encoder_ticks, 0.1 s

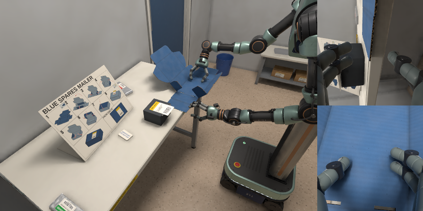R joints 31 -7 55 36 -84 -9, 565 -13 23, -1 67 -74, 99 12 10, 60, tips 0 -39 146, 12 37 147, -12 38 147. L joints -25 7 90 19 15 -11, 467 292 8, 98 5 -18, -18 -1 -98, 52, tips 0 35 146, 12 -34 147, -12 -34 146. Torso joints 761. Base. Camera 176 1077 750, 43 -64 -64, -86 -51 -6
2395,1964,2669,2455,1089,1946,60,0,-39,146,12,37,147,-12,38,147,1765,2127,3072,2260,2218,1926,52,0,35,146,12,-34,147,-12,-34,146,761,0,0,2048

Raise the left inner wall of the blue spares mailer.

2388,1964,2666,2451,1105,1932,61,0,-39,146,12,37,147,-12,38,147,1802,2124,3038,2244,2219,1935,42,0,29,146,12,-29,147,-12,-29,146,761,0,0,2048
